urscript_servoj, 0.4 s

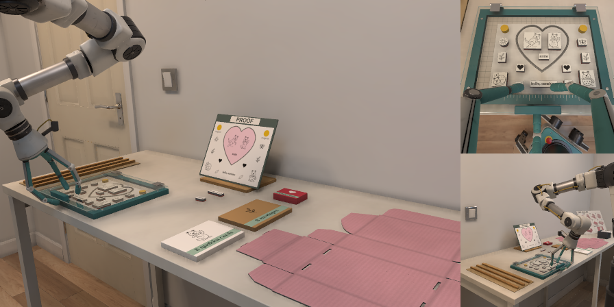R joints 75 33 -122 130 -136 96 102, 287 -203 38, 27 -37 -89, -96 -15 -23, 56, tips 0 -34 200, 30 17 199, -30 17 200. Torso joints 499. Base. Camera -887 -423 394, 95 -20 -23, -22 -98 -4
servoj([1.3125, 0.5825, -2.1210, 2.2732, -2.3665, 1.6780, 1.7871])
rq_move(174)
set_thumb([0.000, -0.034, 0.200])
set_index([0.030, 0.017, 0.199])
set_middle([-0.030, 0.017, 0.200])
set_torso([0.499])
set_base([0.000, 0.000, 0.0000])

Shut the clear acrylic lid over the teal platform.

servoj([1.2766, 0.5468, -2.1135, 2.2583, -2.3771, 1.6936, 1.8124])
rq_move(177)
set_index([0.029, 0.017, 0.199])
set_middle([-0.027, 0.016, 0.199])
set_base([0.000, 0.000, -0.0001])
